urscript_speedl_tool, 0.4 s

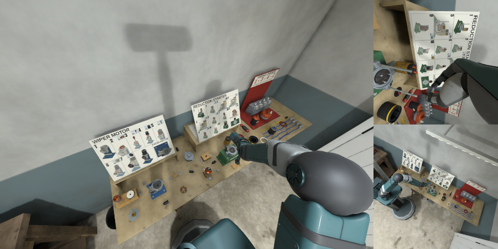R 335 668 440, 62 68 40, -54 0 84, 6, tips 15 32 124, 15 61 126, 7 45 63. Base. Head 62 50. Camera 961, 0 77 64, 100 0 0

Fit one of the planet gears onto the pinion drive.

speedl(in_tool([0.066, 0.015, 0.065, 0.00, 0.00, 0.00]), a=5)
rq_move(255)
set_thumb([0.000, 0.000, 0.000])
set_index([0.000, 0.000, 0.000])
set_middle([0.000, 0.000, 0.000])
set_base([0.000, 0.000, 0.000])
set_head([0.00, 0.00])
